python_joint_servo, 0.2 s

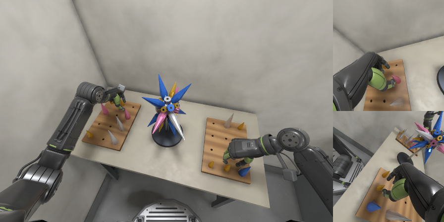R joints -11 46 1 118 79 -81 -54, 296 -255 834, -8 2 -100, 25 97 0, 16, tips 15 25 124, 15 69 125, 6 44 74, -10 41 66, -21 39 60. L joints 28 26 -21 92 29 -71 29, 569 209 862, 1 -23 -97, -100 -7 1, 22, tips 15 -22 124, 15 -73 125, 6 -44 74, -10 -41 66, -22 -39 60. Torso joints 455. Base. Head 0 52. Camera 97 -1 1417, 62 0 -79, 0 -100 0
right.servo_j([-0.187, 0.809, 0.009, 2.060, 1.374, -1.412, -0.943])
right.gripper.move(0.016)
right.move_thumb(0.015, 0.025, 0.124)
right.move_index(0.015, 0.069, 0.125)
right.move_middle(0.006, 0.044, 0.074)
right.move_ring(-0.010, 0.041, 0.066)
right.move_little(-0.021, 0.039, 0.060)
left.servo_j([0.495, 0.448, -0.361, 1.603, 0.502, -1.244, 0.506])
left.gripper.move(0.022)
left.move_thumb(0.015, -0.022, 0.124)
left.move_index(0.015, -0.073, 0.125)
left.move_middle(0.006, -0.044, 0.074)
left.move_ring(-0.010, -0.041, 0.066)
left.move_little(-0.022, -0.039, 0.060)
torso.move(0.455)
base.move(0.000, 0.000, 0.000)
head.move(0.000, 0.907)

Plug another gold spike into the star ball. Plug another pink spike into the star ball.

right.servo_j([-0.185, 0.796, -0.011, 2.038, 1.357, -1.398, -0.961])
left.servo_j([0.477, 0.440, -0.366, 1.576, 0.492, -1.203, 0.498])
left.move_thumb(0.015, -0.021, 0.124)
left.move_middle(0.006, -0.043, 0.074)
left.move_ring(-0.010, -0.041, 0.065)
left.move_little(-0.021, -0.039, 0.060)
head.move(0.000, 0.909)
